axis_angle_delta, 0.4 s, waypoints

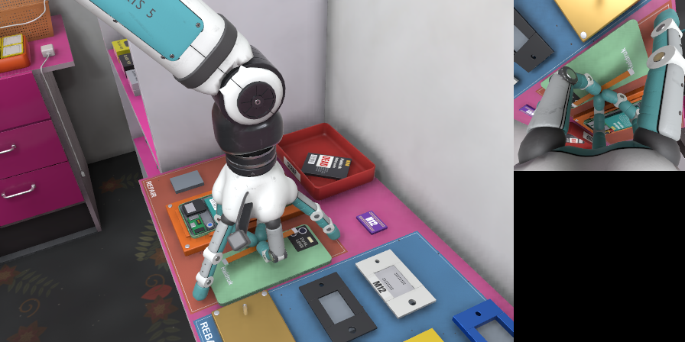R 573 36 18, 0 0 -100, -18 98 0, 5, tips 0 -10 131, 101 -33 139, 7 8 131, -7 9 131, -100 -32 140. Base. Camera 476 -384 491, 18 76 -62, 96 -29 -7

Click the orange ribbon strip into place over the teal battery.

position: -0.7 3.6 2.0; rotation: 0.06 0.28 -0.96 1.6; gripper: 0.2; thumb: 0.0 0.1 -0.1; index: 0.0 0.0 0.0; middle: -0.2 -0.1 -0.1; ring: 0.1 -0.1 -0.1; little: 0.0 0.0 0.0
base: 0.0 0.0 0.0
